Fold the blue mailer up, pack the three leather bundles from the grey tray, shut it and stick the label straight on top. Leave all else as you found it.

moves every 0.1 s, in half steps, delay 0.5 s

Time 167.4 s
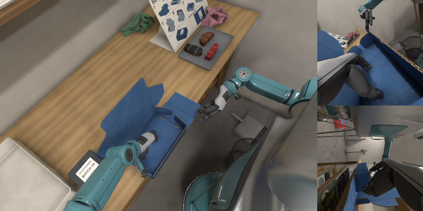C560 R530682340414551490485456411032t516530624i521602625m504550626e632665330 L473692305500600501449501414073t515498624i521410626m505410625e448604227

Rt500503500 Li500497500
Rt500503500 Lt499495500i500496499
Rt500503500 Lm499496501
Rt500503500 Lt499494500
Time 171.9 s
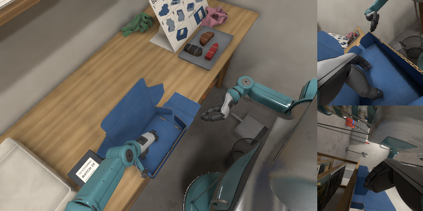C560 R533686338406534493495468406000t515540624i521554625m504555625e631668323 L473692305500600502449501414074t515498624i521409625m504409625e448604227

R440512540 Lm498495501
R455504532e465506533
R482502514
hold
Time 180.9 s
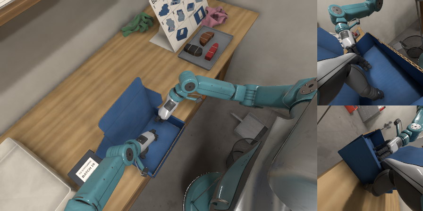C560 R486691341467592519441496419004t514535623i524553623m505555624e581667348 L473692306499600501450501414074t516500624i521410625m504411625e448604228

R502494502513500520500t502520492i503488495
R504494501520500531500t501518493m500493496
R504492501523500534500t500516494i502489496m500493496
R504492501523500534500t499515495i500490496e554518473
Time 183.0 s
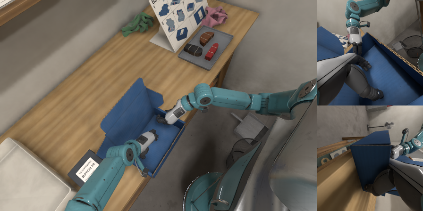C560 R487690341440571538441494419006t512534623i522554625m504556625e596672342 L473692306499600502449501414074t515499624i521410625m504410625e448604228

R511452495t502487501i500518500m500511500 L489490494506502511500
R516436488496498497500t503485501i499522500m500515500e494492511 L487484506515504520500e505462507
R523434483491498491500t502490500i499513500m500512500 L495484520519508523500t499500500e512452526
R527444484488500488500t502495500i499504500 L505494521517510521500t500501500m500499500e507482519
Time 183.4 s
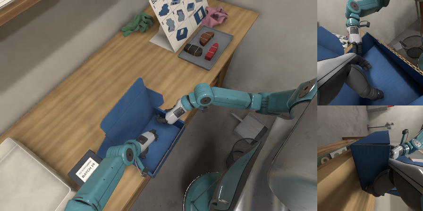C560 R487689341439569539442494419011t511532623i522557625m504559625e597672342 L473692306499600501449501414074t515499624i521410625m504410625e448604228

R526456486488500488500 L503498521516508518500e495522491
R527462484486500488500 L499498522516506518500
R534462491482506487500 L494498527517506523500
R544464502477512489500 L491500533519508525500
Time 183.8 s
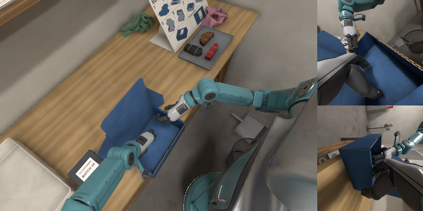C560 R490677338440571536443493418044t514517624i521578625m504574625e596671345 L471689307487599510446502416072t515496624i521409625m504410626e449596230

R555470514477516489500 L481500536519508525500
R563478525477518489500 L471500534515506520500
R563486537479522491500e552492501 L465502531510504512500
R558492549483528493500 L463502531503504505500
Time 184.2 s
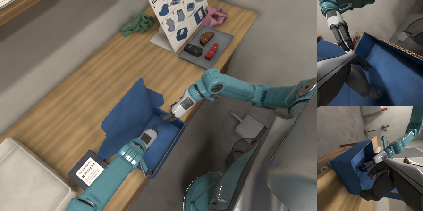C560 R497668335447580529441490420047t515516624i521577625m504578625e594669348 L470689312474594522441503419073t515497624i521409625m504409625e448604226

R553496556487530494500 L461502531500504500500
R552494558489530494500 L459500530500504500500
R553494556489532492500e544492492 L459500530t499500500
R551496554489532492500 L461500531
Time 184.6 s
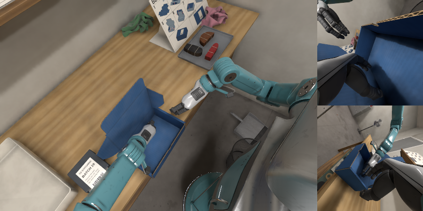C560 R510663340457587522430482431047t515516624i521577625m504578625e602666350 L465688320463587533437503422073t515497624i521409625m504409625e448611227

R535498537493522495500 L473500520500502500500
L487500508
R502500502
R498500500500500500500
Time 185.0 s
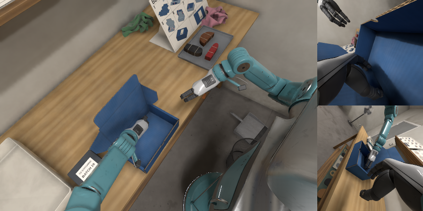C560 R522662352465591522416480450047t515516624i521577625m504578625e613664349 L456689326464587534435503424073t516497624i521409625m504409625e452602237

R500500500
R502500502t500499500i500502500m500502500 L502500498
R511502534500510498500t500493500i500508500m500507500 L518484486
R524506574503524494500t500488500i500513500m500512500 L539464469
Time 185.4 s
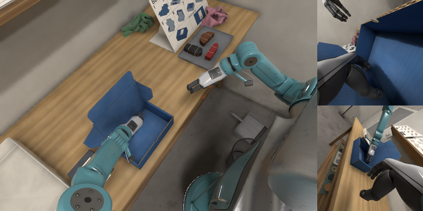C560 R526661357470593522411480459047t515516624i521577625m504578625e617664348 L453688329464587535434503425073t515497624i521409625m504409625e455597244

R539508593503530492500i500510500e522492499 L542448458501496496500
R552508590505532493500e523494491 L535442453499494490500
R556508589505534493500 L522440449498492484500
R556508589505534493500m500501500 L510438447499490480500
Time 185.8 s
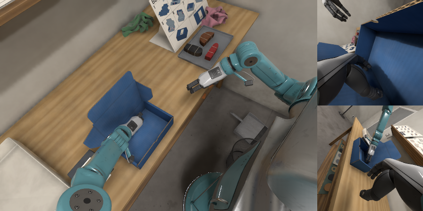C560 R527661360470593523410481462051t515514624i521580625m504580625e617663348 L454687328464587535435503424073t515497624i521409625m504409625e454597242

R554508589505534493500 L500442441497488477500
R552506588505534493500 L495448439497488477500
R545506577503530494500 L492460444499488480500e527416480
R536504562503524494500 L493476450500490484500e513458466
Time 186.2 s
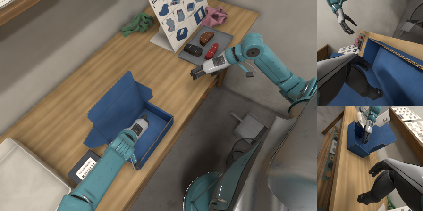C560 R537663379481593531402486483071t515504624i521590625m504590625e622661348 L461675318468589533438507422073t515497624i521409625m504409625e449593226

R529504553503522494500 L492484454500492484500e499490449
R527504552503520494500 L490486454500492484500e496502443
R530504557505522497500 L491484450500492484500e496508431
R534504561505524497500 L492486446500492484500e497518423
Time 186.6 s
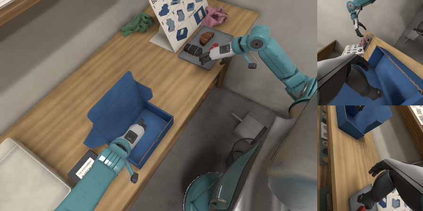C560 R548664397493593536401490506072t515503624i521590625m504590625e625659348 L461664306479593531446515417073t515497624i521409625m504409625e452576219

R537504566503526494500 L488486440500492484500e500526415
R541506579503528492500 L484488431501490482500e506534400
R546506589505532493500 L479486422501488480500e515540393
R549508592505534493500 L477490418501490480500e523546394
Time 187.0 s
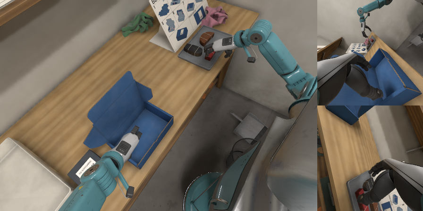C560 R555665409502593538403494521072t515503624i521590625m504590625e625658350 L460661296488594531453522414073t515497624i521409625m504409625e452576206

R549506592505534493500 L476494418501490480500e531550399
R549508594505532493500 L473496419501490480500e535556410
R543506581505526495500 L475498432500492484500e535546426
R524504544503514496500 L487500464501496492500
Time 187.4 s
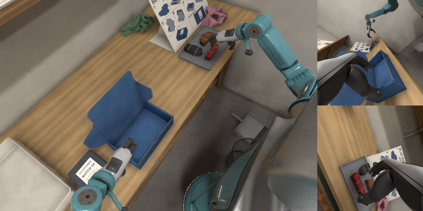C560 R564667426514591538409497541072t515503624i521590625m504590625e624655354 L458658282498595532463529412073t515497624i521409625m504409625e453583185

L495500489
hold
R498500500
B503500500
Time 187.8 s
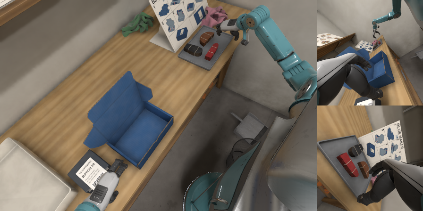C560 R574668444527590536420500560072t515503624i521590625m504590625e620650361 L453657265508594533473534410073t515497624i521409625m504409625e461594166

B514498501
B529496502
B541495502
B544495502
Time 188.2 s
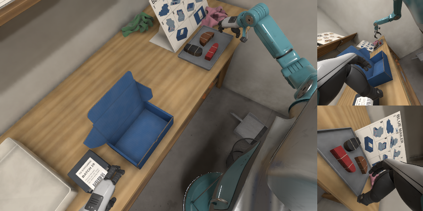C560 R575668446528589536421500562072t515503624i521590625m504590625e620650361 L452657264509594534474535410073t515497624i521409625m504409625e462595164

R500500500500502500500 B538495502
B523497501
hold
hold
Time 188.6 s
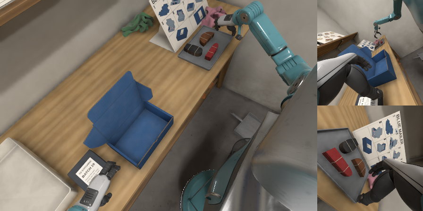C560 R567668453528589536421500561072t515503624i521590625m504590625e612650369 L445657271509594534474535410073t515497624i521409625m504409625e454595171

hold
hold
hold
hold
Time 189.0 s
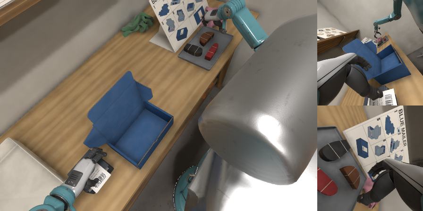C560 R557668462528589535421500562072t515503624i521590625m504590625e603650377 L436657279509594533475535410073t515497624i521409625m504409625e446595179

hold
R482520514496500512500
R464542525493498523500
R466552525490498529500
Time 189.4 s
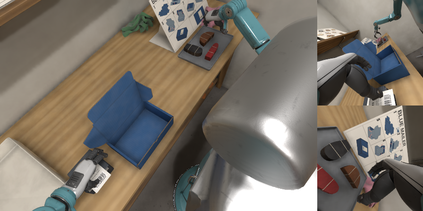C560 R558668461528589536421500562072t515503624i521590625m504590625e603650376 L436657278509594534475535410073t515497624i521409625m504409625e446595178

R477548519492498529500
R488550510495498520500
R495552503
R500552500500500502500
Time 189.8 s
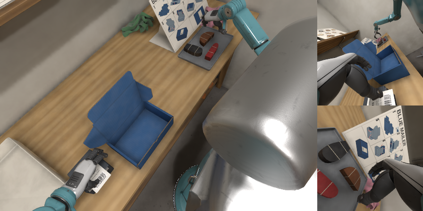C560 R554672463520592533421495562072t515503624i521590625m504590625e600651377 L436657278509594534475535410073t515497624i521409625m504409625e446595178

R502546500500500502500
R500530500
hold
hold
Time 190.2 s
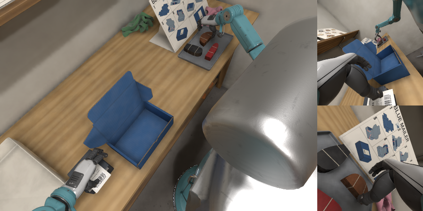C560 R550683466507595529422487561072t515503624i521590625m504590625e597654375 L436657278509594534475535410073t515497624i521409625m504409625e446595178

hold
hold
hold
R502498498
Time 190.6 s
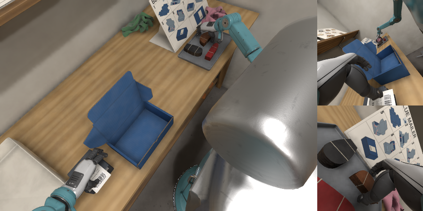C560 R550690466506596529422486561072t515503624i521590625m504590625e596656374 L436657278509594534475535410073t515497624i521409625m504409625e446595178

hold
R502498498
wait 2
R498502502t500503500i500497500m500498500
R495504503t500509500i500491500m500492500
Rt500513500i500487500m500488500
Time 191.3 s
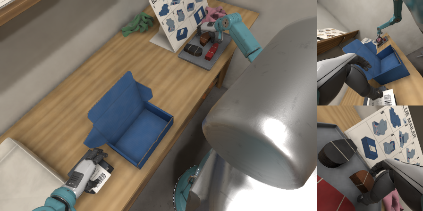C560 R551689465506596529422487561072t515503624i521590625m504590625e596656374 L436657278509594534475535410073t515497624i521409625m504409625e446595178

R500500500500500502500t500512500i500488500m500488500
Rt500511500i500489500m500488500
R500500500t500503500i500498500m500499500
R500500500t501516498i500491499m500498499
R500490500t502528493i499484496m500494497
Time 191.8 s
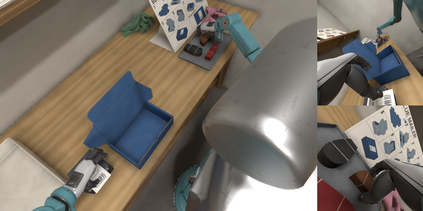C560 R550690466506596529422487561057t515511624i521582625m504583625e596656374 L436657278509594534475535410073t515497624i521409625m504409625e446595178

R500480500t503531492i499481495m500491497
R500472500t503533491i499477494m500488497
R500474500m501487497
R500484500t502531491m501488498
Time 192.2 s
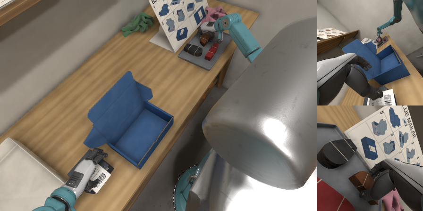C560 R550690466505596529422486561048t515515625i521577626m504578625e596656374 L436657278509594534475535410073t515497624i521409625m504409625e446595178

hold
R500498500
hold
R499492496
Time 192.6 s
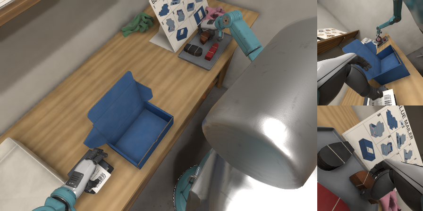C560 R550685466505596529422486561043t516518624i521575625m504576624e597655375 L436657278509594534475535410073t515497624i521409625m504409625e446595178

R488462474
R477434450500498500500
R472436429500488500500
R472458417500478500500e522512477
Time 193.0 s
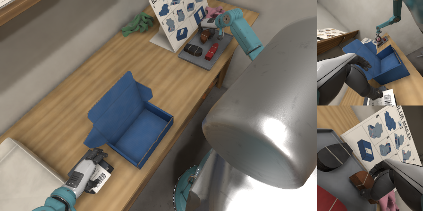C560 R550684466505596529422486561042t515518624i521575625m504576625e597655375 L436657278509594534475535410073t515497624i521409625m504409625e446595178

R470476411500468500500e522516473
R473482409498462500500e524512473
R477484406498460500500
R477486404498460500500
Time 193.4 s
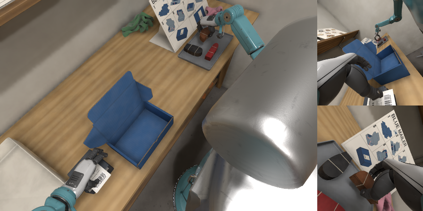C560 R546674456504595530420486558042t515518624i521575625m504576625e600655373 L436657278509594534475535410073t515497624i521409625m504409625e446595178

R477490404498460500500
R479490404498458500500
R480492402498458500500
R480492402500460500500
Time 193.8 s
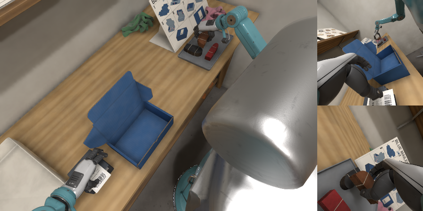C560 R541669438497595530408486537042t515518624i521575625m504576625e605658367 L436657278509594534475535410073t515497624i521409625m504409625e446595178

R477492404500460500500
R474492403498460500500e503506490
R471494405498458500500
R467494406498458500500
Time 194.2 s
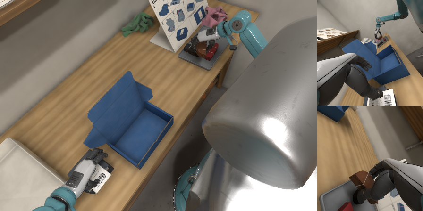C560 R536667417489595528401486509042t515518624i521575625m504576625e610659362 L436657278509594534475535410073t515497624i521409625m504409625e446595178

R463496408498460500500
R461496409498460500500
R454496413498460500500e475500521
R448496414500460500500e462502527
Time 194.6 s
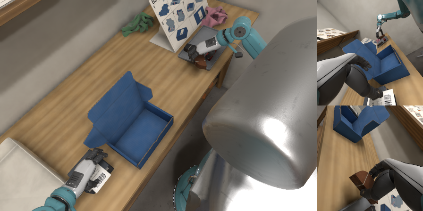C560 R531665397482595524403486480042t515518624i521575625m504576625e612660360 L436657278509594534475535410073t515497624i521409625m504409625e446595178

R443496417500460500500e451502533
R439498416498460500500e440502536
R438498414498462502500e429506530
R438500410498464502500e419514519
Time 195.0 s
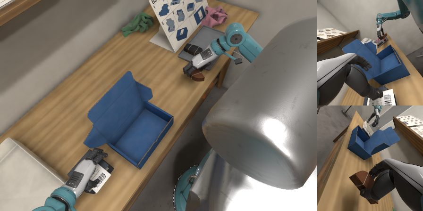C560 R522665378476596518412487453042t515518624i521575625m504576625e609660363 L437657278509594534475535410073t515497624i521409625m504409625e446595178

R436502408500472502500e410520505
R434504410500482500500e406524493
R432504409498486500500e404524480
R430506411498488502500e403522472
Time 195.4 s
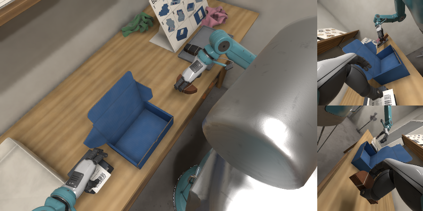C560 R510664359473596511429487431042t515518624i521575625m504576625e596660370 L436657278509594534475535410073t515497624i521409625m504409625e446595179

R425506414500490502500e406518466
R421506420500492502500e406512462
R416504423e407506458
R414504427e412502455
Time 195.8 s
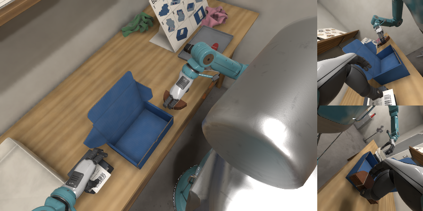C560 R496665340472596506441488420042t515518624i521575625m504576625e577665369 L436657278509594533475535410073t515497624i521409625m504409625e446595179

R411504431e416488466
R412506437e424470491
R427522459e450466513
R448542484e479476521
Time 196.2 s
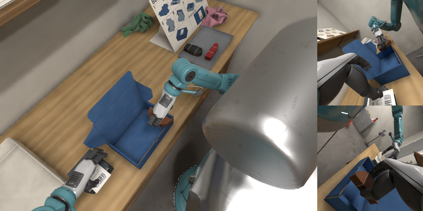C560 R480667323471596504446488417042t515518624i521575625m504576625e557667361 L436657278509594534475535410073t515497624i521409625m504409625e446595179

R467570501e508498511
R480588511
R488586510
R495568507
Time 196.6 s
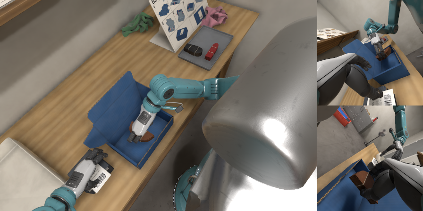C560 R463669310471596505446488417042t515518624i521575625m504576625e541662358 L436657278509594534475535410073t515497624i521409625m504409625e446595178

R497538504
R500514502t501532491
hold
hold
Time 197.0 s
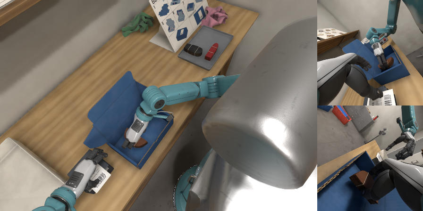C560 R458685311471596504446487417042t515518624i521575625m504576625e544663358 L436657278509594534475535410073t515497624i521409625m504409625e446595178

Rt501524494i500484497m500492498
Rt500508499i500494500m500497500
Rt500499500i500501500m500501500
Rt500499500m500501500
Rt500499500i500501500m500501500
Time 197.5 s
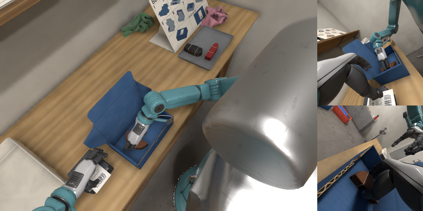C560 R457690311471595504446487417042t515518624i521575625m504576625e546665358 L436657278509594534475535410073t515497624i521409625m504409625e446595178

Rt500499500i500501500m500502500
Rt500495500i500505500m500505500
Rt500492500i500509500m500509500
Rt500494500m500506500
Rt500498500i500503500m500501500
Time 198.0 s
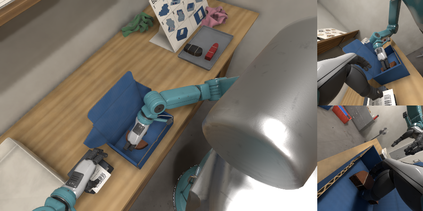C560 R457690311471595504446487417049t515514624i521578625m504578626e546665358 L436657278509594534475535410073t515497624i521409625m504409625e446595178

Ri500499500
Rt500501500i500498500
hold
hold
R505456497t500495500i500506500m500506500
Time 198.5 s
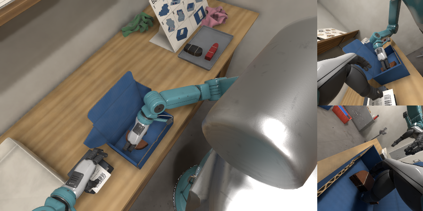C560 R457690311471595504446487417062t515508624i521586626m504585626e546665358 L436657278509594534475535410073t515497624i521409625m504409625e446595178

R511412492
R520396487t500495500
R530410488i500501500
R548440515502500500500
R568470548
R583486567502500500500
